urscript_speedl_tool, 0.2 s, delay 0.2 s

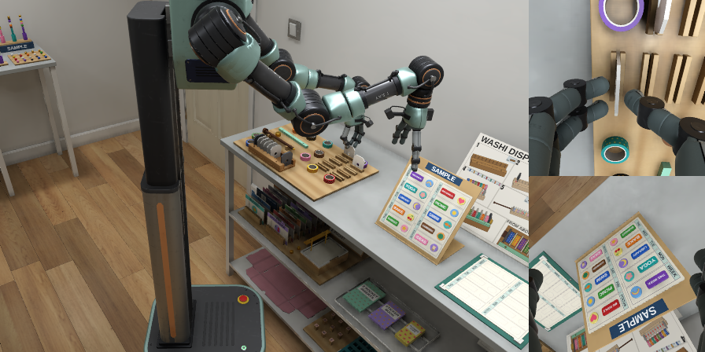R 425 637 1126, 0 100 0, -5 0 100, 126, tips 0 -75 146, 12 74 147, -12 74 147. L 371 868 1584, 0 100 0, -80 0 -60, 13, tips 0 15 146, 12 -15 146, -12 -15 146. Base. Camera 943, 2 55 84, 100 -4 0

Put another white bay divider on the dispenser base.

speedl(in_tool([0.000, 0.000, 0.000, 0.00, 0.00, 0.00]), a=5) # right
rq_move(0) # right
set_thumb([0.000, 0.000, 0.000]) # right
set_index([0.000, 0.000, 0.000]) # right
set_middle([0.000, 0.000, 0.000]) # right
speedl(in_tool([-0.001, 0.000, 0.002, 0.00, 0.00, 0.00]), a=5) # left
rq_move(255) # left
set_thumb([0.000, -0.016, 0.000]) # left
set_index([0.000, 0.013, 0.000]) # left
set_middle([0.000, 0.012, 0.000]) # left
set_base([0.000, 0.000, 0.00])
